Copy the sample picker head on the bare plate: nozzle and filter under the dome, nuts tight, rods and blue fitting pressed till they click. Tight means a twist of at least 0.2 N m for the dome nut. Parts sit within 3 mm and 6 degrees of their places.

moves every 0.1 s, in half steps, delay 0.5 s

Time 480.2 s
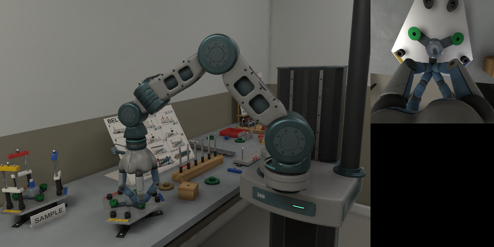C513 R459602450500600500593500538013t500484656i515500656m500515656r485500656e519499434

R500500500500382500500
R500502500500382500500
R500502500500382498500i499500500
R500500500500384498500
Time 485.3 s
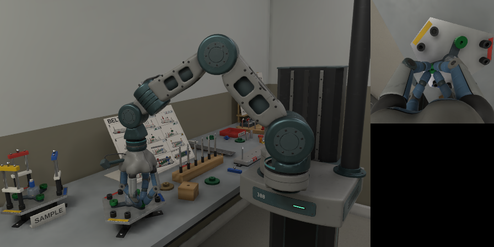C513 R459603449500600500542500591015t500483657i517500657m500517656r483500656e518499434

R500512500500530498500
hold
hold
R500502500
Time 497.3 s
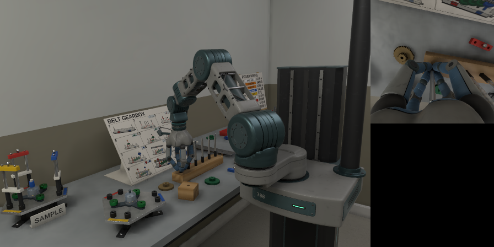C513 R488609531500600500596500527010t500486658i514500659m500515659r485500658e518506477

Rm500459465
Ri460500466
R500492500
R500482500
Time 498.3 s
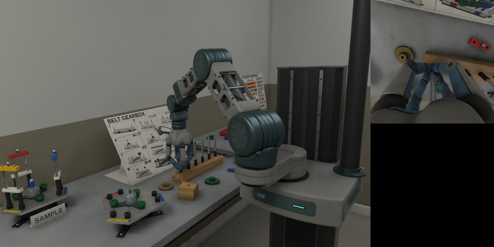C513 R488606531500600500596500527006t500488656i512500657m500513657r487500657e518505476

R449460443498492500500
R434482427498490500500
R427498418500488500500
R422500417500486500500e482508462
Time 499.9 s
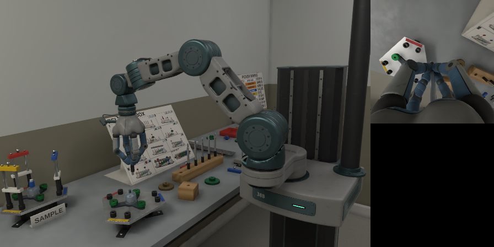C513 R443584481501600500586499550006t500488656i512500657m500513657r487500657e504502449

R498516498
R500506500498500500500
R500500500
hold
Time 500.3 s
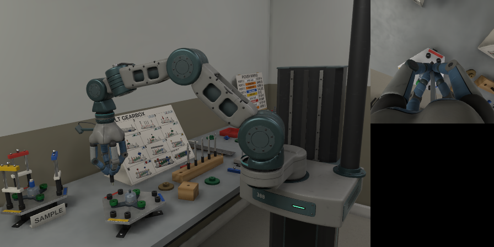C513 R431588468501600500583499556006t500488656i512500657m500513657r487500657e497507446

hold
hold
R500504502
R502508502
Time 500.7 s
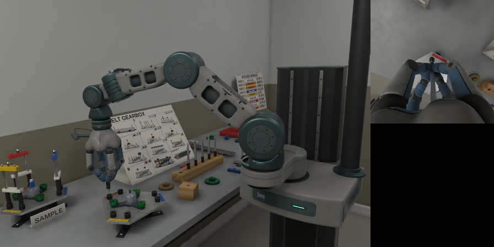C513 R430591467500600500582500557006t500488656i512500657m500513657r487500657e497508446

R502512502t500526482i459500465m500458464r540500466
R502516500
R500518500
R500516500
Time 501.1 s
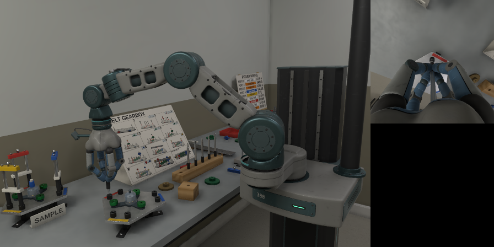C513 R430591467500600500582500557006t500488656i512500657m500513657r487500657e497508446

R500512498
R500508498
hold
R500502500
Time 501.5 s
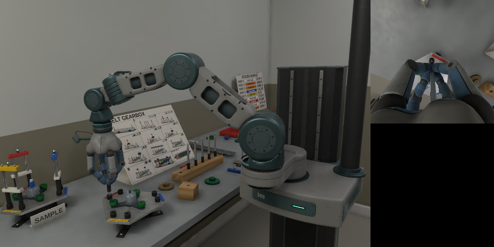C513 R431594467500600500582500557006t500488656i512500657m500513657r487500657e496509446

hold
hold
R500508500
R500516500
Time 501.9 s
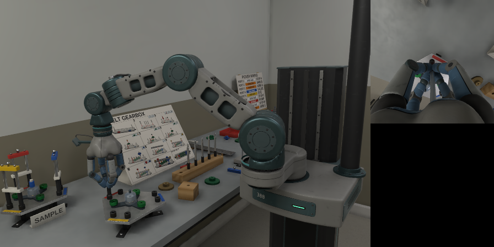C513 R430596467500600500582500557006t500488656i512500657m500512657r487500657e496510446

R500520500
R500524500500500500500
Rt500528480i460500465m500459465
R500520500
R500514500500500498500
R500506500
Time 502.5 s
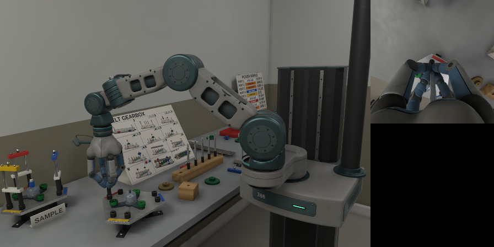C513 R430596467500600500582500557006t500488656i512500657m500512657r487500656e496510446

R500498500
R500494500
R500492500
hold
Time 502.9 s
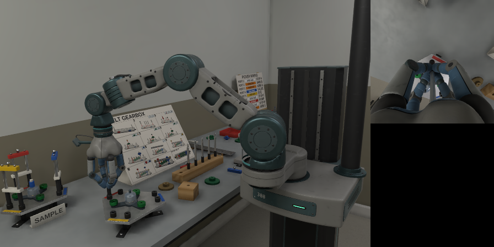C513 R430596467499600500582500557005t500488656i512500657m500512657r487500656e496510446

hold
R500496500t500522486i468500476m500467476r532500477
R500498500t500508496i488500494m500488494r512500494
Rt500499500i501500500m500501500r499500500
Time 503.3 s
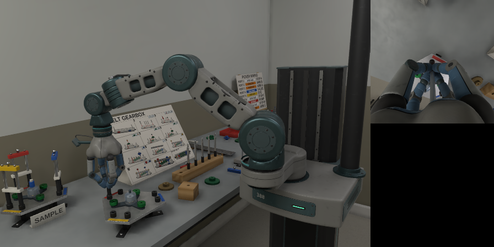C513 R430596467500600500582500557006t500488656i512500657m500512657r487500656e496510446

R500496502t500497500i503500500m500503500r497500500
R500490502t500495499i505500499m500505499r495500499
R502478500t500491500i510500499m500509499r491500499
R502452500i508500500m500508500r491500500
R500428500t500495501r495500501
R500408500
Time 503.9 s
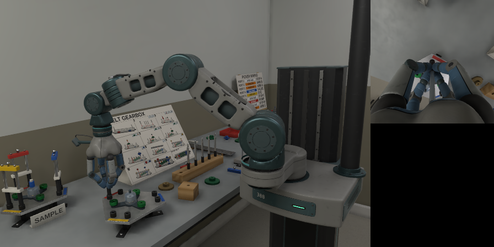C513 R430596467500600500582500557011t500485657i514500658m500515658r485500657e496509446

R502400502
R512410512
R525430529500504498500
R544460548500508498500
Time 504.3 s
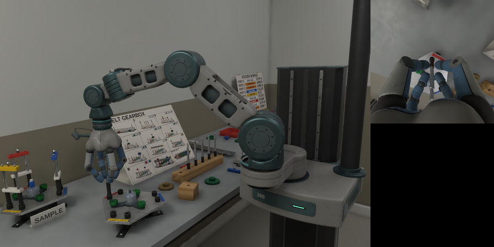C513 R430586467500600500582500557027t500477657i523500657m500523657r476500657e498506446

R561484566500508500500
R570500576500510500500
R573508580500510498500e537490519
R571514580500510498500e532492521
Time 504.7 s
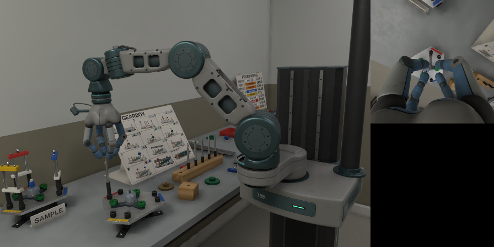C513 R433568470500600500583500556028t500477657i523500657m500524657r476500658e501501446

R573516578500510500500e530492524
R573516580500510500500e530494522
R573514580502510498500
R573514580502512498500
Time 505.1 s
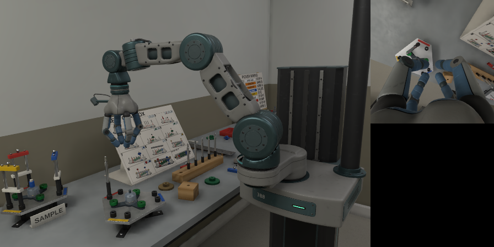C513 R447566485500600500587500550028t500477657i523500657m500524657r476500658e510497450

R573516580500512500500
R573516580500510500500
R571514578500510500500
R571514578502510500500
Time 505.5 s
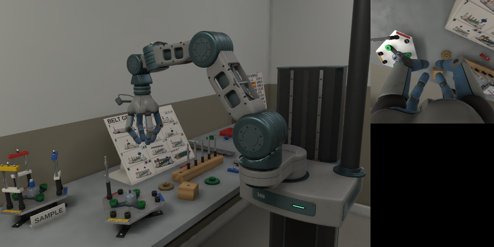C513 R462570502500600500590500544028t500477657i523500657m500524657r476500658e516495455

R571516580502510500500
R568518576500510498500
R564516571500510498500
R549512553
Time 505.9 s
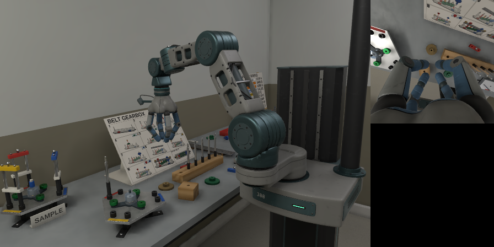C513 R477573519500600500593501536028t500477657i523500657m500524657r476500658e520495463

R532508536502504500500
R515504516
hold
hold
